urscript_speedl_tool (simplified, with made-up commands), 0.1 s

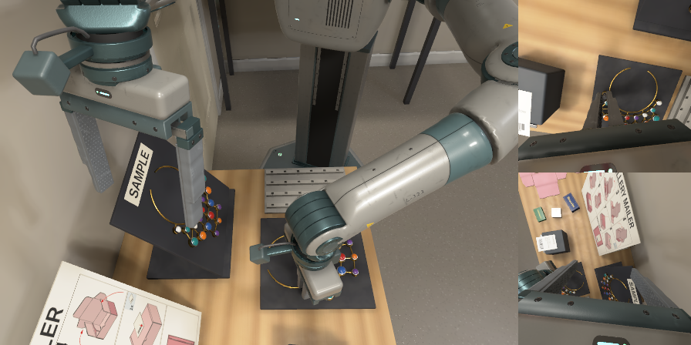R -160 345 237, -10 97 -23, -92 0 40, 128. L 59 664 227, 0 100 0, -31 0 95, 11. Base. Camera 697, -4 79 62, 100 5 0

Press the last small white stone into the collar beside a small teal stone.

right: speedl(in_tool([0.000, 0.000, 0.000, 0.00, 0.00, 0.00]), a=5)
right: rq_move(0)
left: speedl(in_tool([-0.003, 0.000, 0.053, 0.00, 0.00, 0.00]), a=5)
left: rq_move(254)
set_base([0.000, 0.000, 0.00])
